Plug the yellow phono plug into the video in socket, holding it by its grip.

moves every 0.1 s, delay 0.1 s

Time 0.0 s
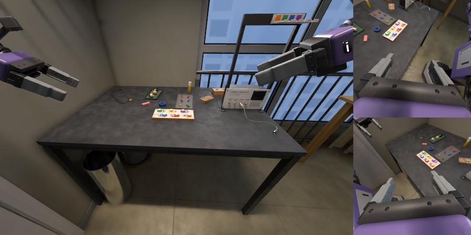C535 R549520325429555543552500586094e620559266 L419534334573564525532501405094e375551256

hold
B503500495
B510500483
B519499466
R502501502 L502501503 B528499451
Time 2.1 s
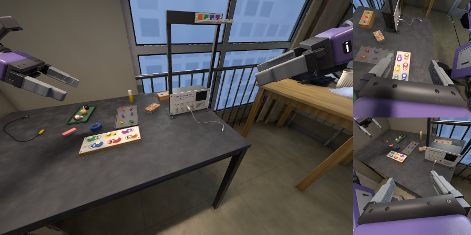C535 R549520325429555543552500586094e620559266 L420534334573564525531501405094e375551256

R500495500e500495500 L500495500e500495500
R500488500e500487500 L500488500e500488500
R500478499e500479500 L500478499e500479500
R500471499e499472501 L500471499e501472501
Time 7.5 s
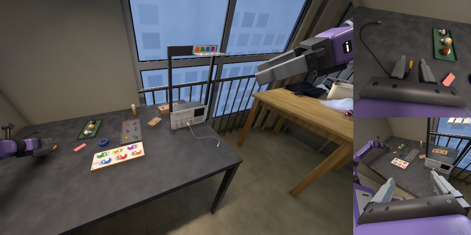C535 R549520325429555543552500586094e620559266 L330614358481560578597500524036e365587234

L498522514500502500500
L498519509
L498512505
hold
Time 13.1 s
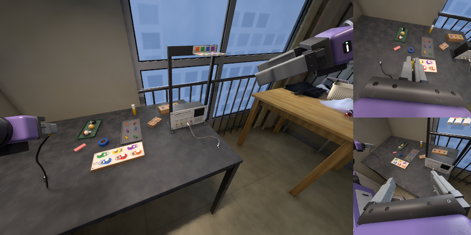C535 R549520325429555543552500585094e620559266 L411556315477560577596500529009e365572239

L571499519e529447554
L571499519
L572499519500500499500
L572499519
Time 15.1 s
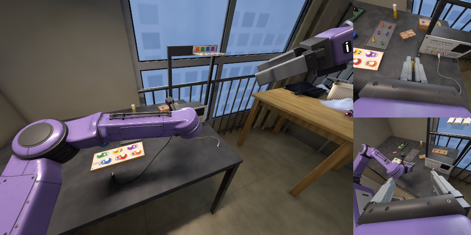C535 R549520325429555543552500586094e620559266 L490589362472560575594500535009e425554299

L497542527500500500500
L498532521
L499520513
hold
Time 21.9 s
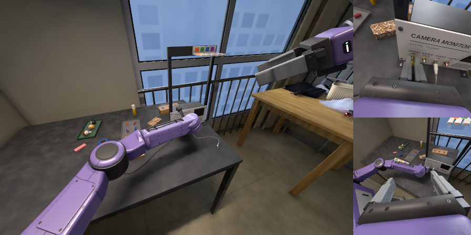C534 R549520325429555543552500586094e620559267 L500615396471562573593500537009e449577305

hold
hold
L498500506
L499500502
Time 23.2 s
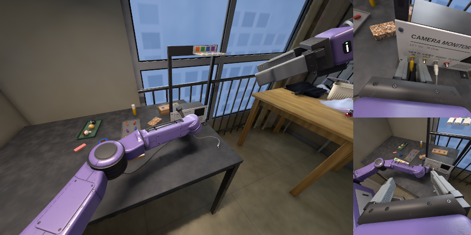C535 R549520325429555543552500586094e620559266 L500615396472560575593499536026e448577304

L501494497
L502487493
L505475484
L509467476499500500540
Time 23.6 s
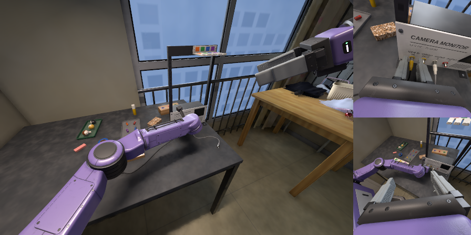C535 R549520325429555543552500586094e620559266 L500613395471560575593499536026e448575304

L512461469499500500540
L513462466499500500540
L512467470500500500529
L509474476
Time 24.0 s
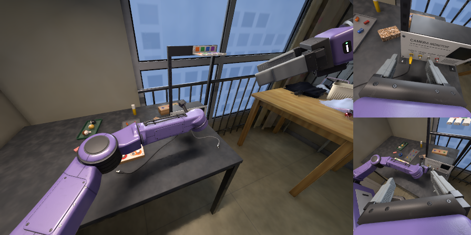C535 R549520325429555543552500586094e620559266 L503602386472560575593499536075e446567303

L506484485
hold
hold
hold
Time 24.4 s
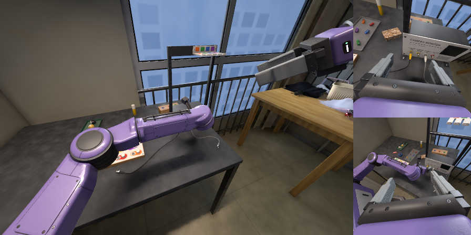C535 R549520325429555543552500586094e620559266 L506595380472560575593499536094e446562302

hold
hold
hold
hold
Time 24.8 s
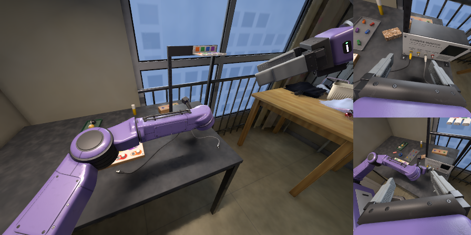C535 R549520325429555543552500586094e620559266 L506595379472560575593499536094e446562302

hold
hold
hold
hold
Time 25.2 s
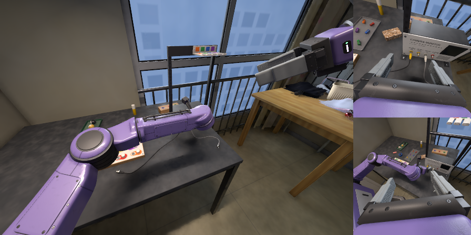C535 R549520325429555543552500586094e620559266 L506595380472560575593499536094e446562302

done
